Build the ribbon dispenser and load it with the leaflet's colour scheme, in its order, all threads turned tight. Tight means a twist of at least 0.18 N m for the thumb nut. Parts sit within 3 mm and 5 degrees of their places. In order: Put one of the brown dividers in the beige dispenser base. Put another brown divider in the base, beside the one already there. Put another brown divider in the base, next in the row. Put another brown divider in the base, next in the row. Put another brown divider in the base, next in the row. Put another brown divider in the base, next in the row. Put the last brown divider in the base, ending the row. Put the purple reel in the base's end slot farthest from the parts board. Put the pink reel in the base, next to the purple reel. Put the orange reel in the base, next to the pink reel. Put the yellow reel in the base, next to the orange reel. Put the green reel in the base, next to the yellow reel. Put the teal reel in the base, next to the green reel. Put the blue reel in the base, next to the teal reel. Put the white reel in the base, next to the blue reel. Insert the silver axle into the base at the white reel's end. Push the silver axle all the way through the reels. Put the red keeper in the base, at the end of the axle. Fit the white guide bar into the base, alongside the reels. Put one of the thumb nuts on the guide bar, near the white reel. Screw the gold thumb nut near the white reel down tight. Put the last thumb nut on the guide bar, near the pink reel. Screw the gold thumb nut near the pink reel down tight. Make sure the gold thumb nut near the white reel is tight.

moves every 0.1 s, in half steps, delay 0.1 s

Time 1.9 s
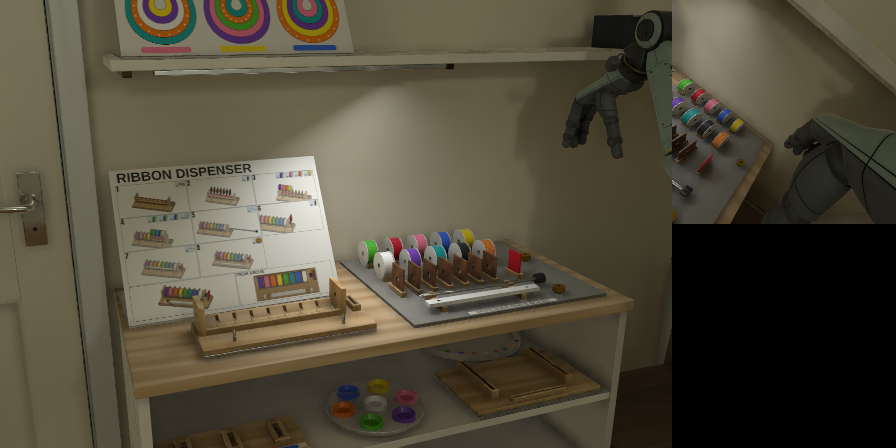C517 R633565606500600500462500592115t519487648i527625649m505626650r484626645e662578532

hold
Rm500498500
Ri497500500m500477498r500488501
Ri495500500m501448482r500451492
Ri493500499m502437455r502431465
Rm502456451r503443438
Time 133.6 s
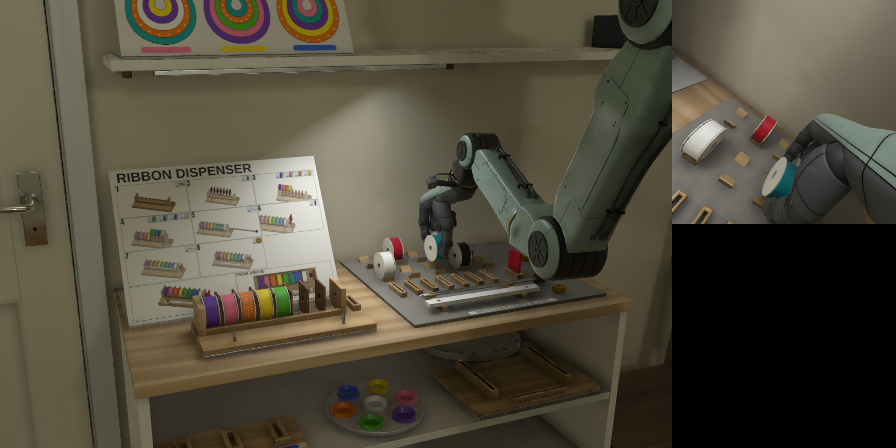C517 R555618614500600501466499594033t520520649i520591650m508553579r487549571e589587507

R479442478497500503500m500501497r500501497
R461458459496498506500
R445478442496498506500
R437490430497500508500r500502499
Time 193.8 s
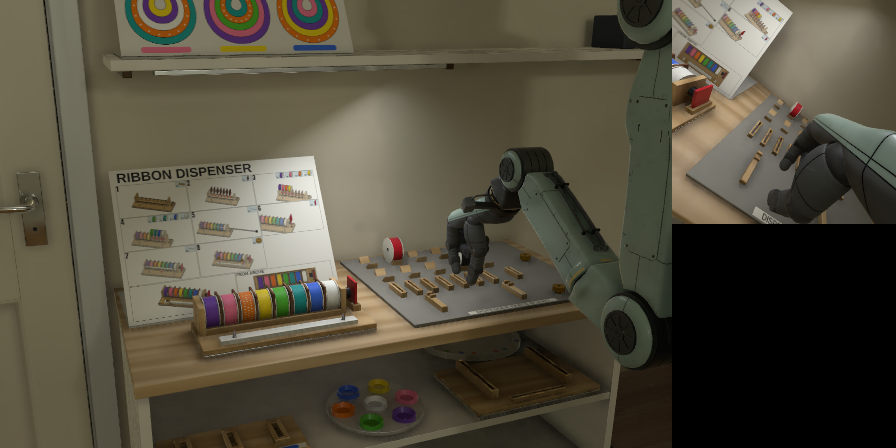C517 R564617560497600505464494593017t519531648i520582650m508552590r487548580e602599456

R597506540499502496500
R594508539
R594506539
R594506539499500498500
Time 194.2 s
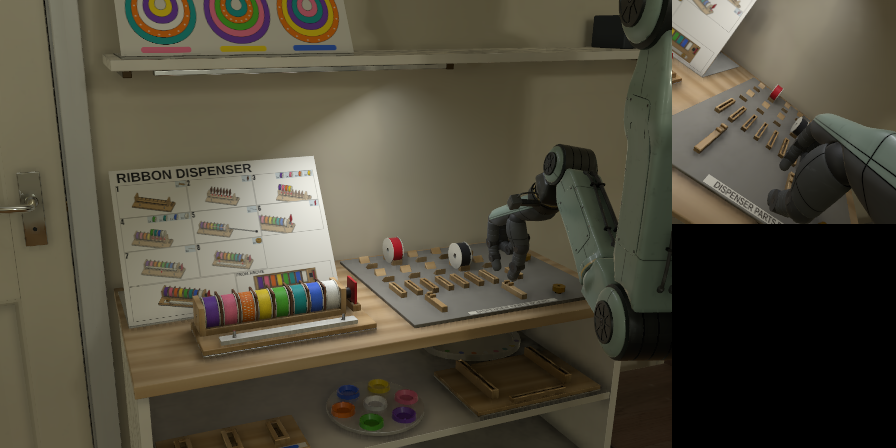C517 R585618569497600505465495593017t519531648i520582650m508552590r487548580e601599461

R594506539
R591506536
R581504533499502496500
R564504527
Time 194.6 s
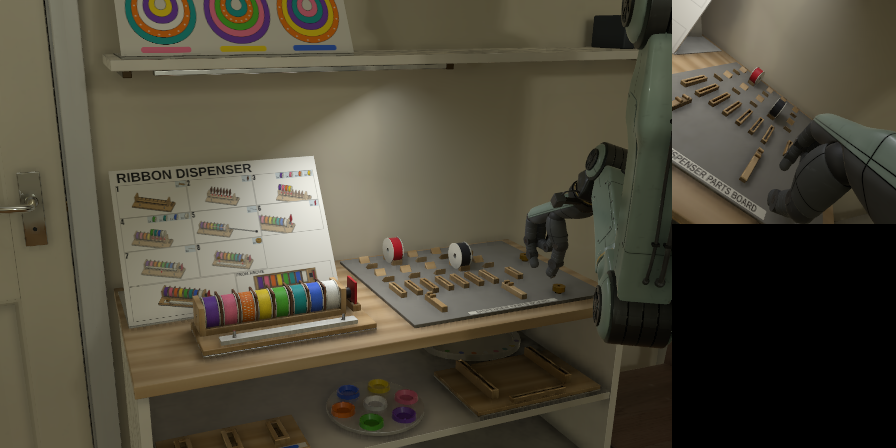C517 R606620577498600504465495593017t519531648i520582650m508552590r487548580e603598470

R543502518499500498500
R523500508
R508500503
hold
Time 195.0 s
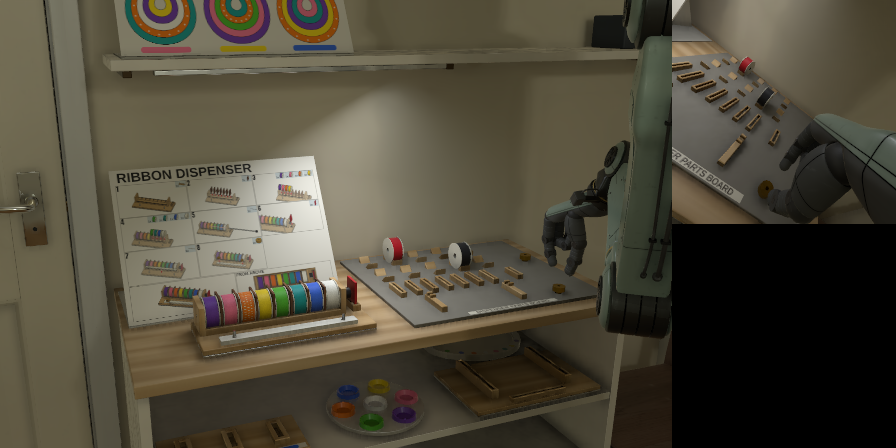C517 R614620581498600503465496593017t519531648i520582650m508552590r487548580e606598477

hold
hold
R499512498
R498526501
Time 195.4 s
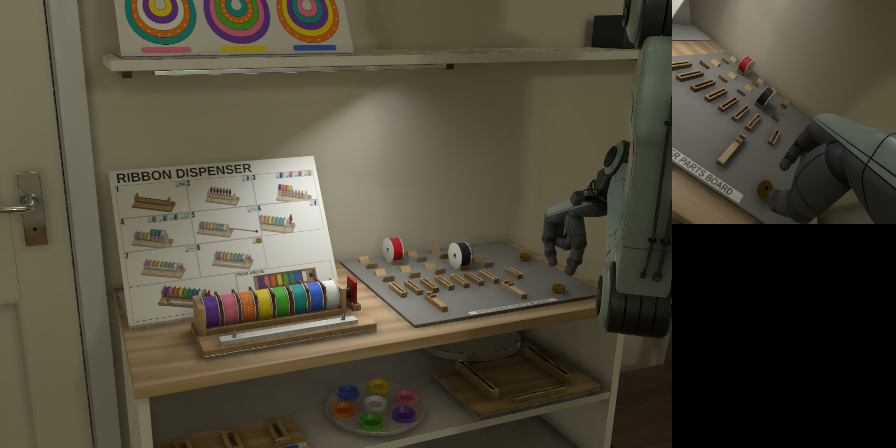C517 R614620581499600504465496594017t519531648i520582650m508552590r487548580e606598477

R498540501
R498546501t500501500i500498500
R500538500t500504500i500494500
R500524500
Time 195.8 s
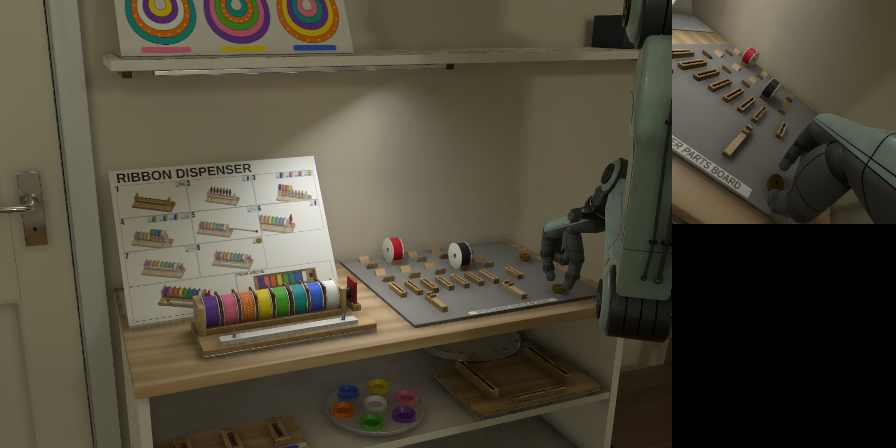C517 R614629581499600503465497594016t519531648i520581650m508552590r487548580e605598474

R500512500t500504500i500494500
Rt500499500i501494500
Rt500501500i500497499
Rt501506499i501494498m500500497r500501498
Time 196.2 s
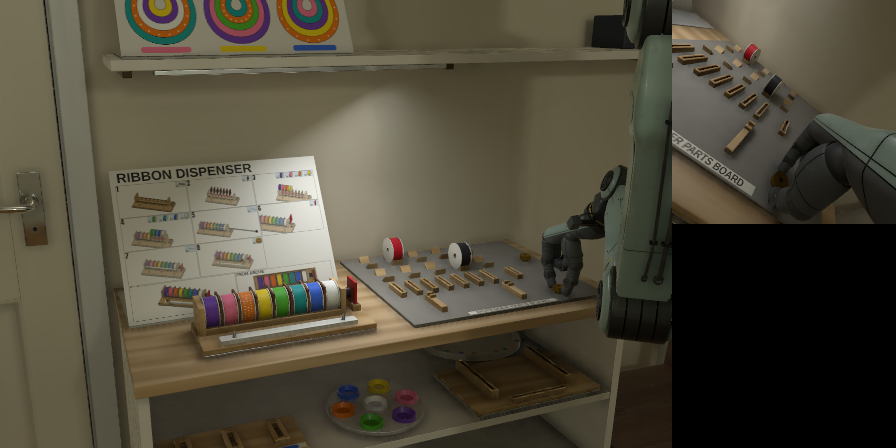C517 R614632581499600504465496594012t519533649i521575651m507552590r487548580e605598473

Rt501511498i501492497m501500496r500500496
R499490498t501511497i501492497
R500476500t501511497i501490497m500500496r500500496
R500452500m500500496r500500497
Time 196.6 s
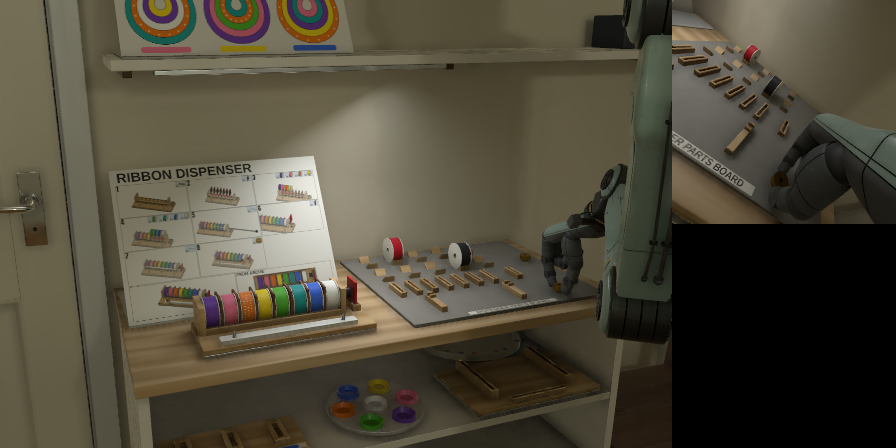C517 R614630581499600503465496594010t519535648i521574650m508552586r487548576e605598473

R497430499m500500496r500500497
R485430495m500500496r500501497
R467442487
R439462476498498501500m500500496r500501497
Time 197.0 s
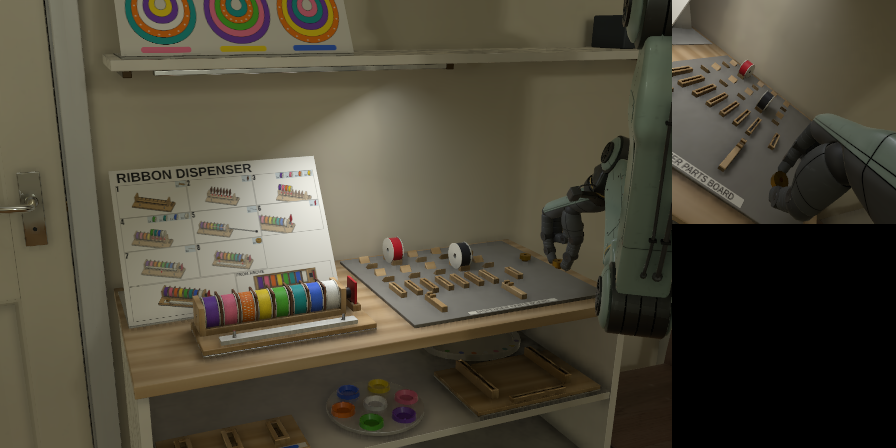C517 R611616580499600504465496594010t519535648i521574650m508553581r487549572e606598476

R415478464498496501500
R404492458500496500500t502510498m500501497r500501497
R401498459500496500500
R401502459
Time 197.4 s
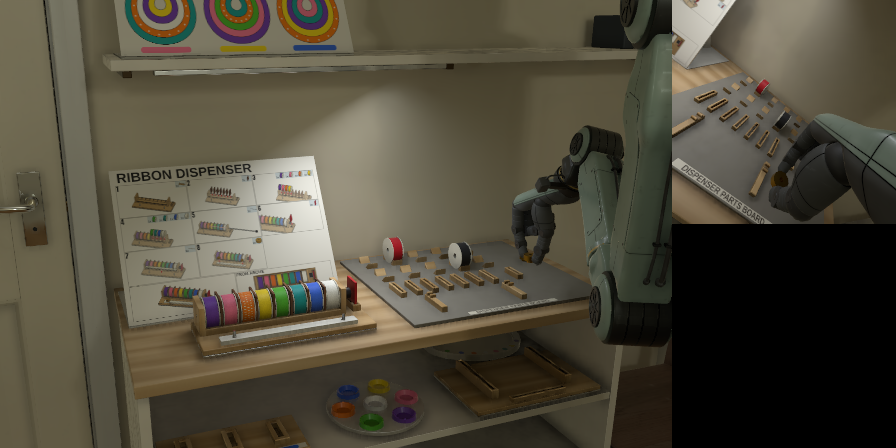C517 R590612571499600503463497593010t519535648i521574650m508553577r487550568e601599468

R403504460499496503500m500501499r500501499
R402504458499496503500
R402502458501496502500
R402502458501496502500
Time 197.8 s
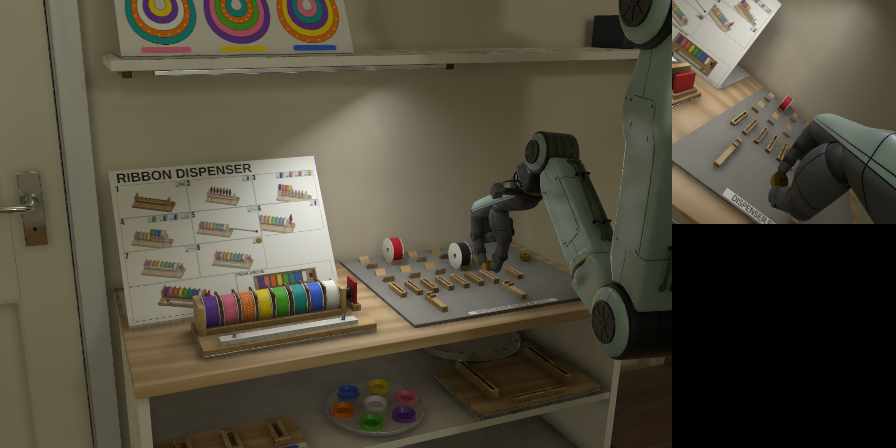C517 R571613563499600503461497592011t519535648i521574650m508554576r487551567e601599462

R402502458499496503500
R403502460499496503500
R401502461501496502500
R401502459500496500500
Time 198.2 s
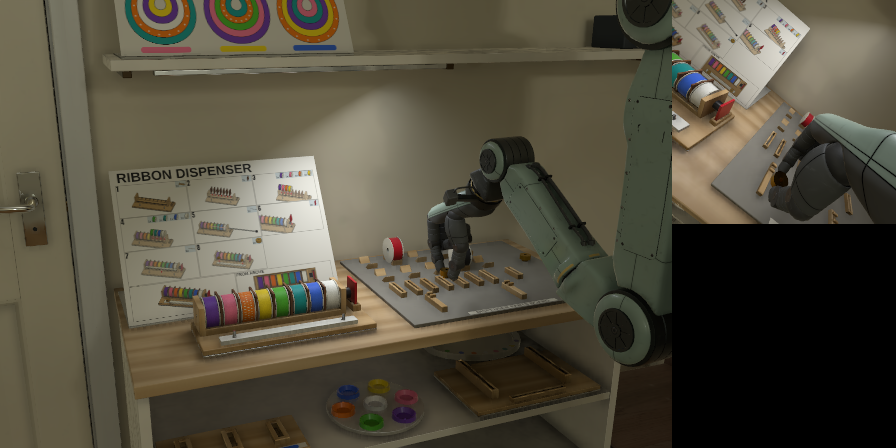C517 R549613554499600503458497591011t519535648i521574650m508554576r487551567e601599460

R401502459498496501500
R401504461499496503500
R402506463
R400510463
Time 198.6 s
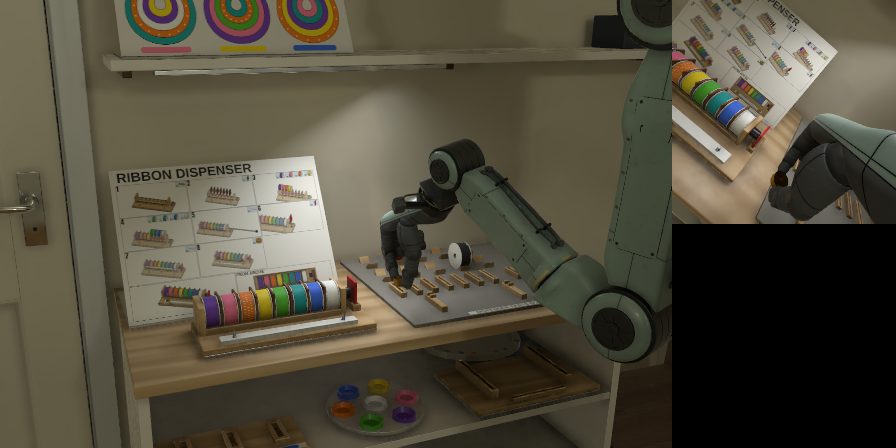C517 R524615544499600504456496590011t519535648i521574650m508554576r487551567e597599464

R402512467499498503500
R416524477
R436534484
R463534493
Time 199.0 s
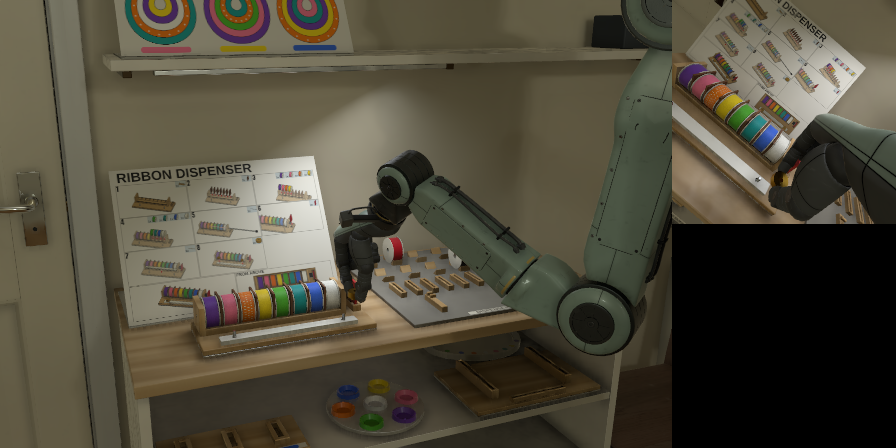C517 R505620538499600503456497590011t519535648i521574650m508554576r487551567e589598468

R488530502
R500516504
hold
R501500502
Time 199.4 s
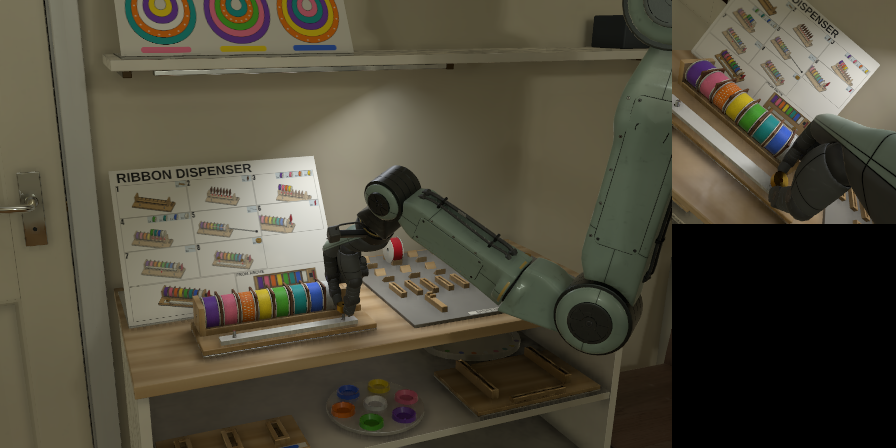C517 R503624538498600503456497590011t519535648i521574650m508554576r487551567e589598468

hold
hold
R500504500501500497500
R498508501
R498508501501500497500
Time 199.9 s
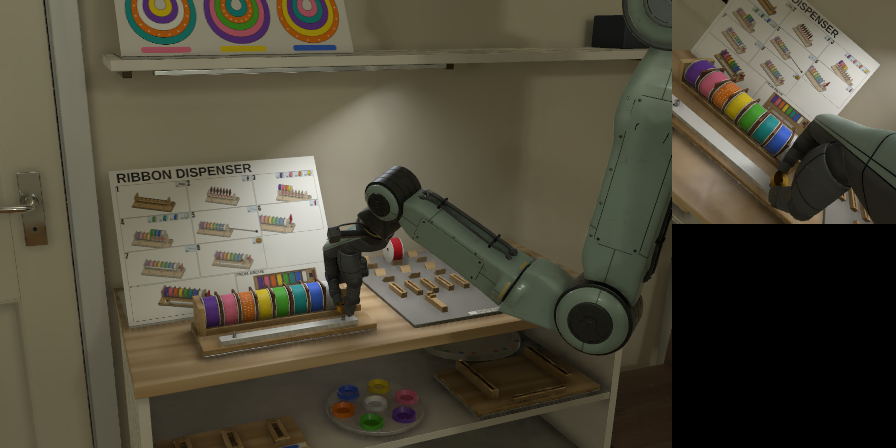C517 R503624539499600503456497590011t519535648i521574650m508554576r487551567e589598468

R498508501
R500510500
R500508500
R500504500
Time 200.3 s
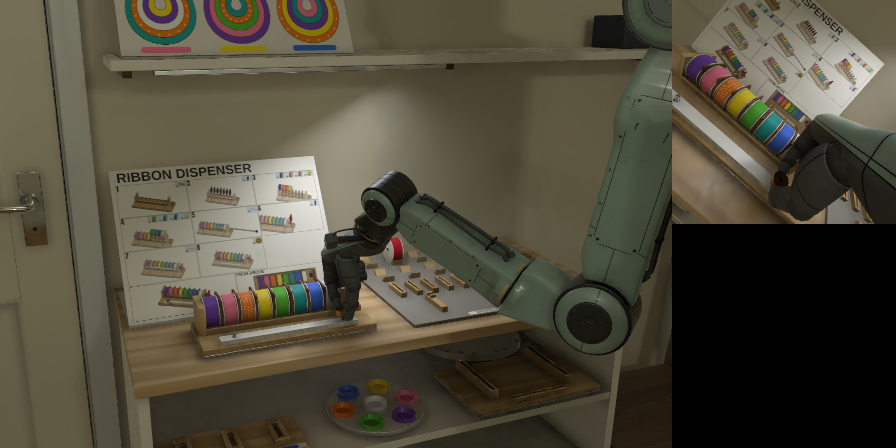C517 R503627539500600504455497589011t519535648i521574650m508554576r487551567e589598468

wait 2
R500502500t501505499i500495499
Rt501500500i500500501
Rt500499500i500501500
hold
Rt500499500i500501499
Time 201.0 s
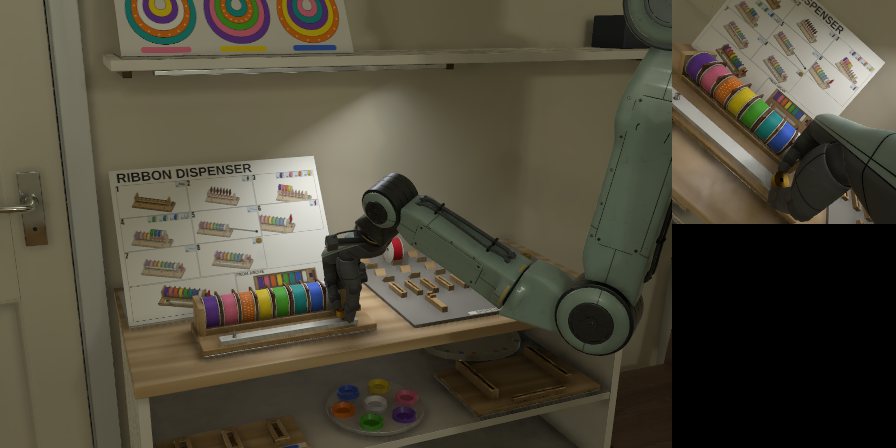C517 R503627539500600504455497589013t519533649i521576650m508554576r487551567e589598468

Rt500499500
Rt500498500i500502500
Ri500501500
R500500500503500501500t500499500i499502500m500500502r500499503
R502500499506500504500t500501500r500498506
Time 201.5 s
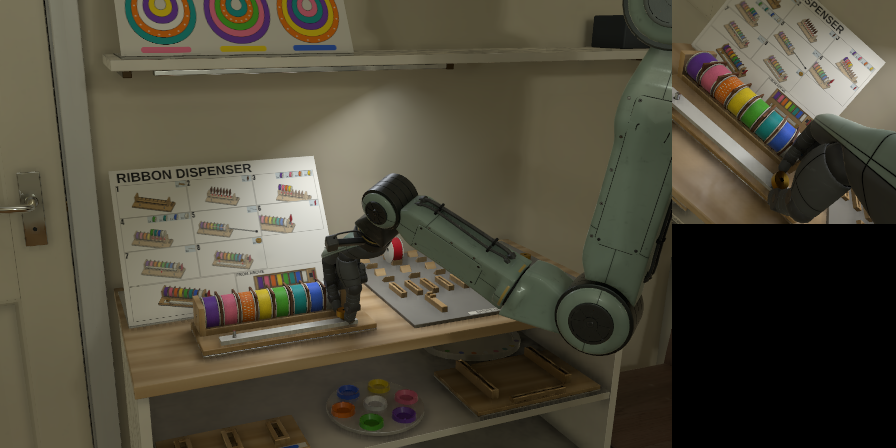C517 R503627539500600504455497589016t519531649i521577650m508554576r487551567e590598468

R503500497512500508500m500496505r500499506
R502502495517500511500i500501500m500497505r500499505
R502502495517498511500m500500504r500499505
R502502495514498508500m500500503r500499505
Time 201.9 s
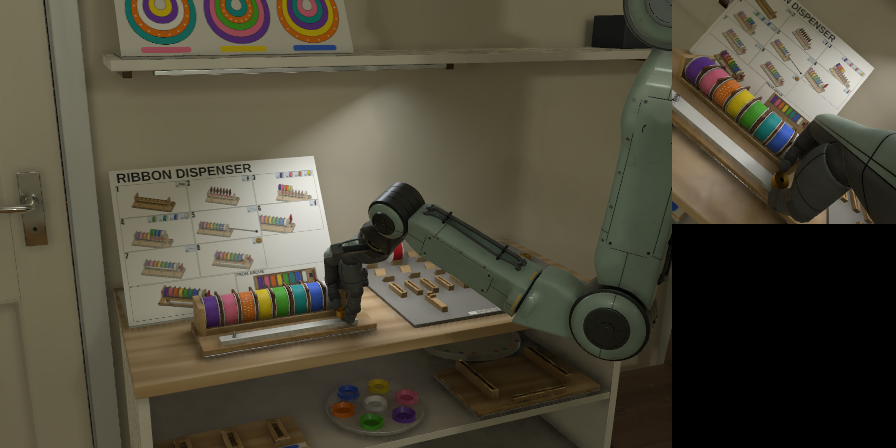C517 R503627538494599514456485588014t519532649i520579650m508551581r487549575e596599463

R501502497508500505500m499502505
R500502500m499501505r500500502
Rm500502504
Rm500500503r500500501
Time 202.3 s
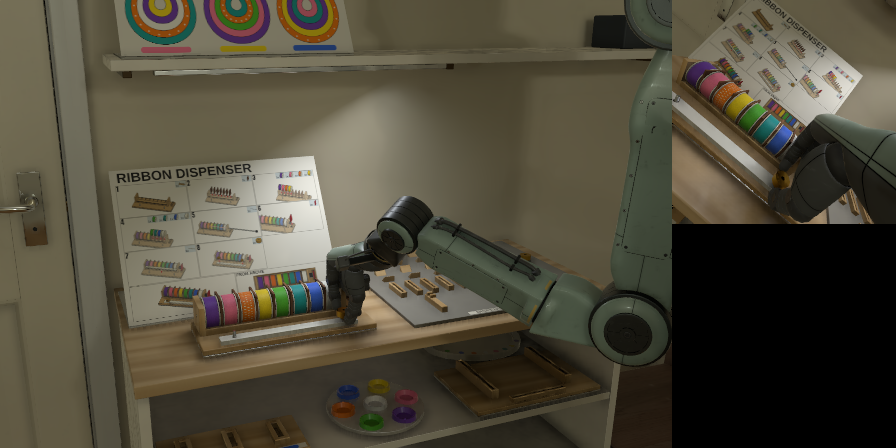C517 R503627538491598519456479587015t519532649i521580650m508553586r487549579e599599462

hold
Rt500503500i500497500m500499502
Rt500505500i500496500
Ri500496500m500500501
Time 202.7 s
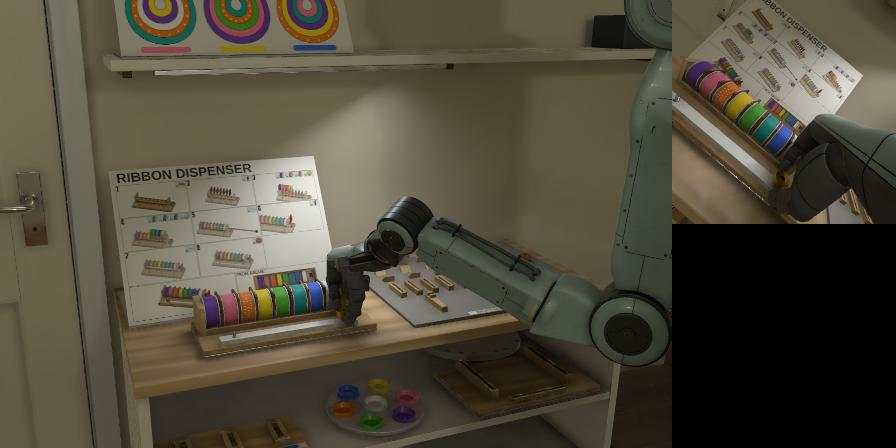C517 R503628538491598519456479587013t519533649i521578650m508552589r487549580e599599462

Rt500499500i500495500
Rt501503499i501497499
Rt501507498i501494498m500500497r500500498
Rt501512497i501491497m500499496r500500496
Rm500500496
